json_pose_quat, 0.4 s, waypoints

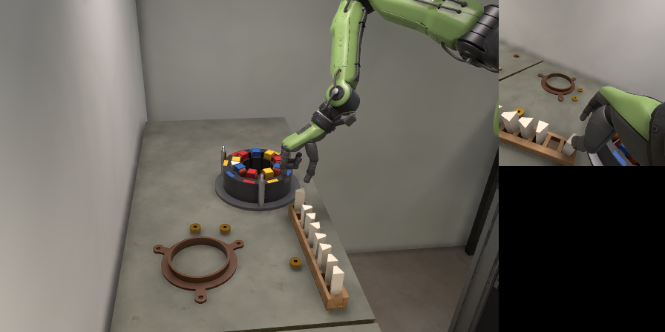R 409 -329 124, 10 22 -97, 94 -34 2, 20, tips 15 23 124, 15 71 125, 6 44 74, -10 40 66. Base. Camera 927 508 725, -36 -78 -50, -91 41 2
{"arm": {"position": [0.409, -0.329, 0.124], "rotation": [0.062, -0.813, -0.569, -0.107], "gripper": 0.020, "thumb": [0.015, 0.023, 0.124], "index": [0.015, 0.071, 0.125], "middle": [0.006, 0.044, 0.074], "ring": [-0.010, 0.040, 0.066]}, "base": [0.000, 0.000, 0.000]}

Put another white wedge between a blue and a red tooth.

{"arm": {"position": [0.398, -0.324, 0.120], "rotation": [0.064, -0.813, -0.569, -0.104], "middle": [0.006, 0.043, 0.074], "ring": [-0.010, 0.041, 0.066]}}
